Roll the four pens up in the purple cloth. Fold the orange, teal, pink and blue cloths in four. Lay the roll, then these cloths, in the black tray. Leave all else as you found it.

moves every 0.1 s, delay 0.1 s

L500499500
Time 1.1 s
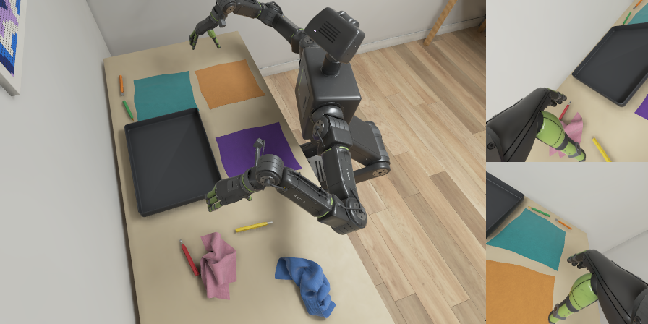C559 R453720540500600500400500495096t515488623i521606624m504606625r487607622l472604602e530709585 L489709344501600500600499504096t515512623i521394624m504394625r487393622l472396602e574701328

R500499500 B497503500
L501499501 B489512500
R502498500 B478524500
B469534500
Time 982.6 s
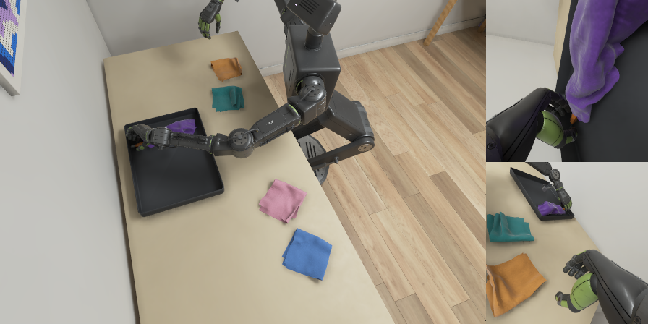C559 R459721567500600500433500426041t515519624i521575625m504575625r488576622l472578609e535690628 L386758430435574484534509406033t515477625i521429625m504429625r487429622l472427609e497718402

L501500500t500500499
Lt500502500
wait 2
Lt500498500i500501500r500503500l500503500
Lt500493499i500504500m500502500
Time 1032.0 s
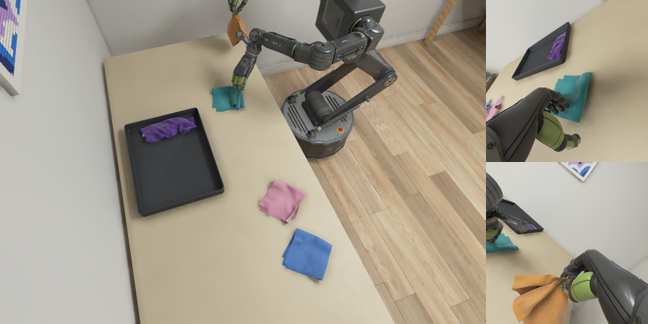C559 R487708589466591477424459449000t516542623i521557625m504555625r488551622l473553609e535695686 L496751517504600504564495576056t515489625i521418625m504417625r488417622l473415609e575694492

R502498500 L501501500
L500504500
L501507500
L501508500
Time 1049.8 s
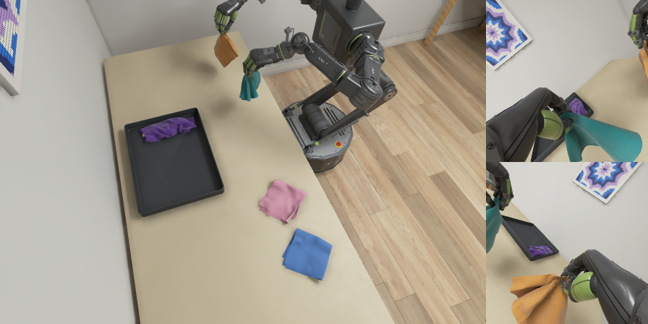C559 R474703541470590468439456434000t516542623i521557625m504555625r488551622l473553609e521695644 L504704478456590496589544508000t515458623i521442625m504443625r487449622l472446609e605689433

B538557501
B539558501
R502498500 B540559501
B541559501
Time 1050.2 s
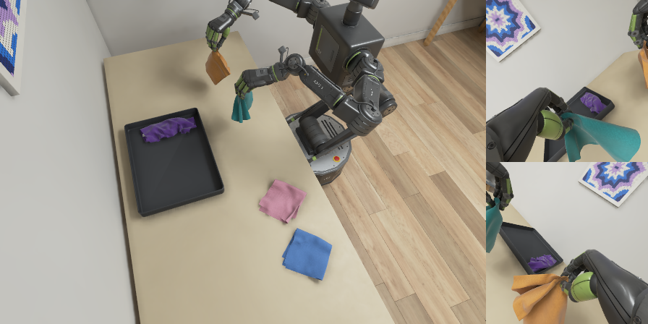C559 R467703512470590468439456434000t516542623i521557625m504555625r488551622l473553609e513695615 L497704449456590496589544508000t515458623i521442625m504443625r487449622l472446609e598689404

B540558501
B539556500
B537554500
B535552501
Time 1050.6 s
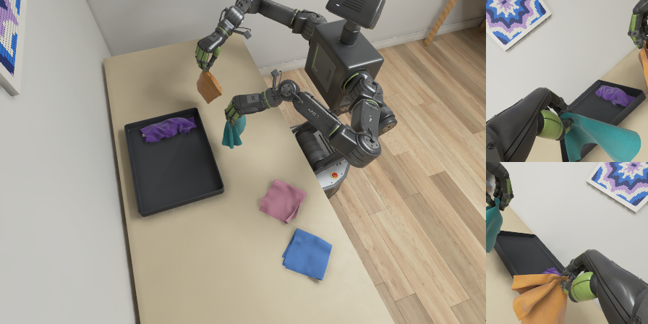C559 R459703481470590468439457434000t516542623i521557625m504555625r488551622l473553609e505694585 L489704418456590496589544508000t515458623i521442625m504443625r487449622l472446609e590689374

B533549501
B531545501
B528540501
B524534500
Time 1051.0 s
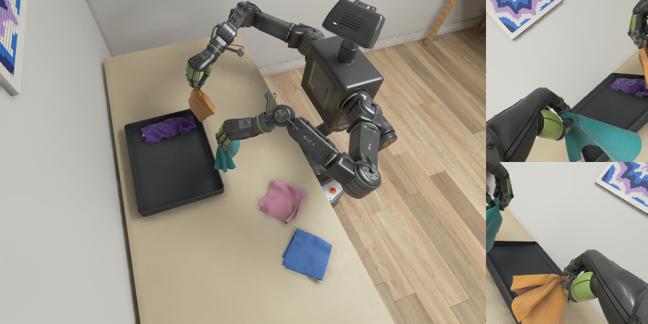C559 R452703453470590468439456434000t516542623i521557625m504555625r488551622l473553609e497694555 L482704390456590496589544509000t515458623i521442625m504443625r487449622l472446609e583689344

B520529500
B515523500
B511518501
B507511500
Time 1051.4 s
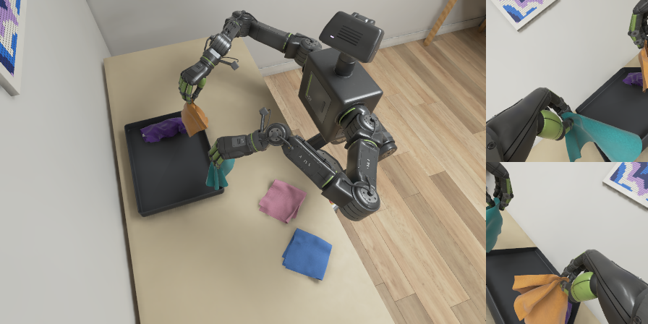C559 R449703440470590468439456434000t516542623i521557625m504555625r488551622l473553609e495694545 L479704377456590496589544509000t515458623i521442625m504443625r487449622l472446609e580689334

B504505500
hold
hold
hold
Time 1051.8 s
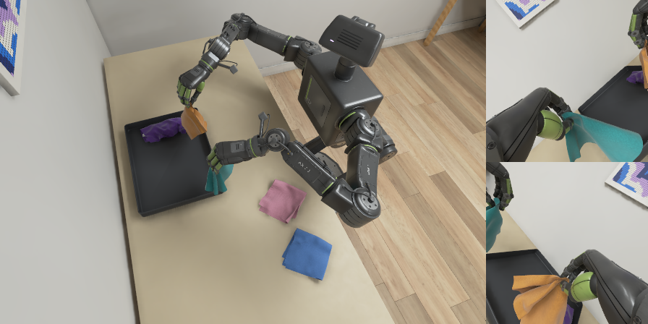C559 R448703437470590468439456434000t516542623i521557625m504555625r488551622l473553609e494694541 L478704374456590496589544509000t515458623i521442625m504443625r487449622l472446609e579689330

hold
hold
hold
hold
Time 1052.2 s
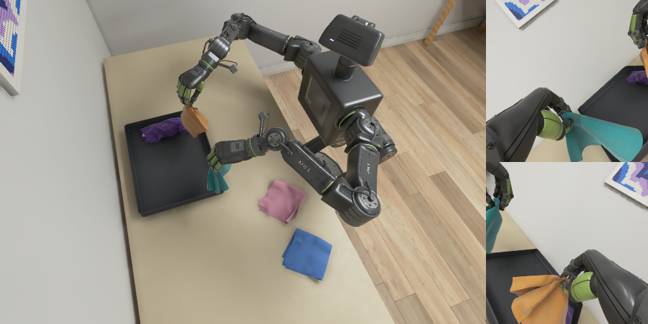C559 R448703437470590468439456434000t516542623i521557625m504554625r488551622l473553609e493694541 L478704374456590496589544509000t515458623i521442625m504443625r487449622l472446609e579689330

hold
hold
hold
hold
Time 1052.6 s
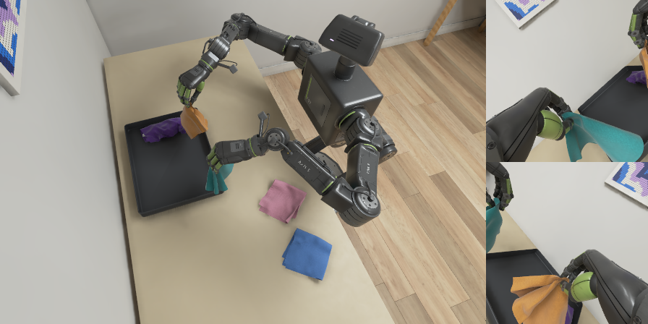C559 R448703437470590468439456434000t516542623i521557625m504554625r488551622l473553609e493694541 L478704374456590496589544509000t515458623i521442625m504443625r487449622l472446609e579689330

hold
hold
hold
hold
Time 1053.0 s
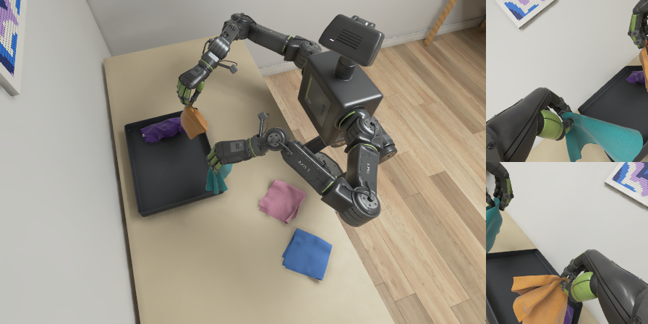C559 R448703437470590468439456434000t516542623i521557625m504554625r488551622l473553609e493694541 L478704374456590496589544509000t515458623i521442625m504443625r487449622l472446609e579689330

hold
hold
hold
hold
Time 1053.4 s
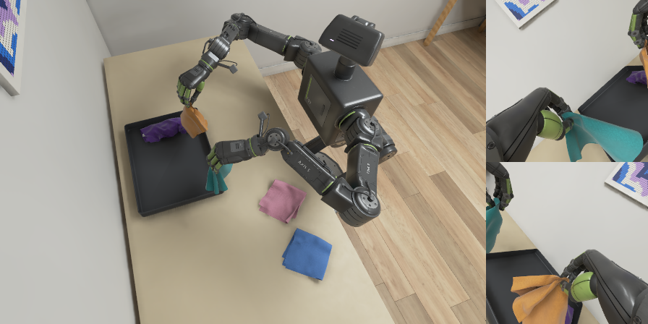C559 R448703437470590468439456434000t516542623i521557625m504554625r488551622l473553609e493694541 L478704374456590496589544509000t515458623i521442625m504443625r487449622l472446609e579689330

hold
hold
hold
hold
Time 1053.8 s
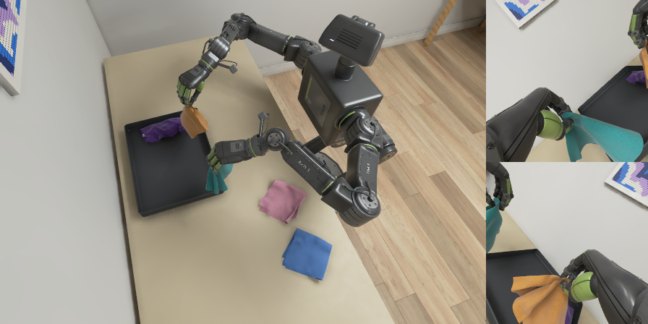C559 R448703437470590468439456434000t516542623i521557625m504554625r488551622l473553609e493694541 L478704374456590496589544509000t515458623i521442625m504443625r487449622l472446609e579689330

hold
hold
hold
hold
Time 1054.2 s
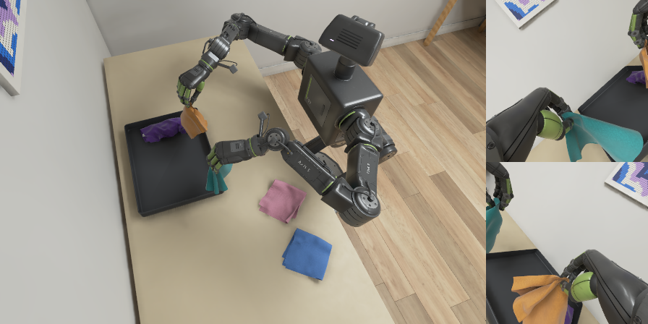C559 R448703437470590468439456434000t516542623i521557625m504554625r488551622l473553609e493694541 L478704374456590496589544509000t515458623i521442625m504443625r487449622l472446609e579689330

hold
hold
hold
R499499495
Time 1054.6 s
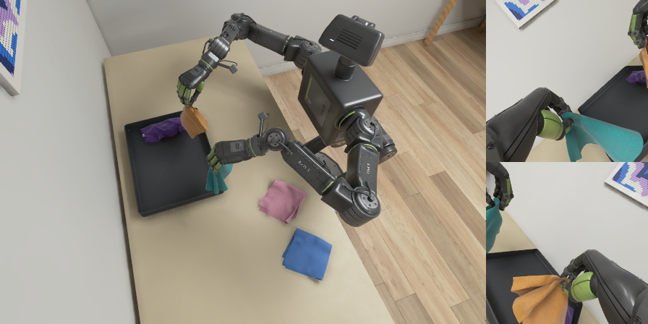C559 R448703437470590468439456434000t516542623i521557625m504554625r488551622l473553609e493694541 L478704374456590496589544509000t515458623i521442625m504443625r487449622l472446609e579689330

R496500490
R493501484
R491501479
R491501477500501500500
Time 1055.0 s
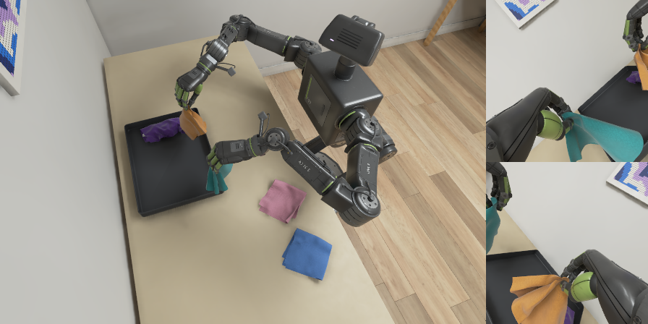C559 R445704431470590468439457434000t516542623i521557625m504554625r488551622l473553609e491694534 L478704374456590496589544509000t515458623i521442625m504443625r487449622l472446609e579689330

R491501477
R491501477500500500500
R491502477500500500500
R491503477
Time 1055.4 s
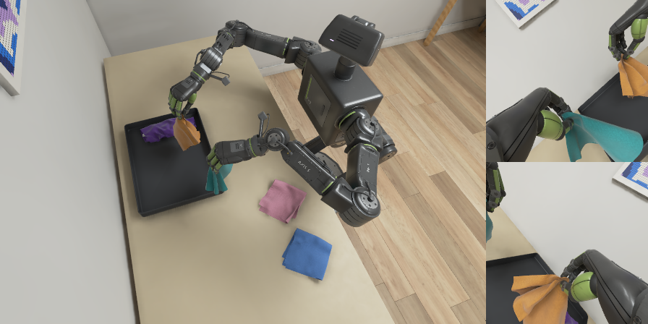C559 R441705422471590469438457434000t516542623i521557625m504554625r488551622l473553609e488694526 L478704374456590496589544509000t515458623i521442625m504443625r487449622l472446609e579689330

R492504478500500500500
R492504479
R493503481500500500500
R494503484
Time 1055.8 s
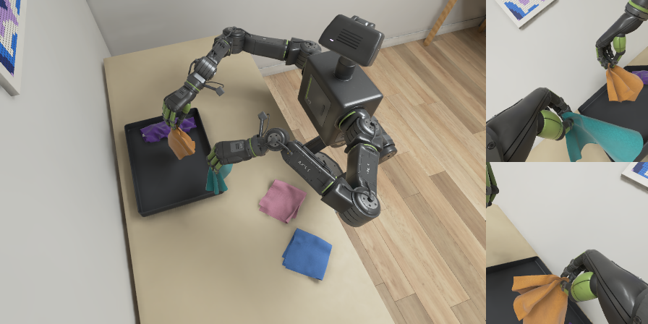C559 R437707412471591469438458434000t516542623i521557625m504554625r488551622l473553609e487695516 L478704374456590496589544509000t515458623i521442625m504443625r487449622l472446609e579689330

R495503487500501500500e500499486
R496503488e500498486
R496503488500500500500
R496505488
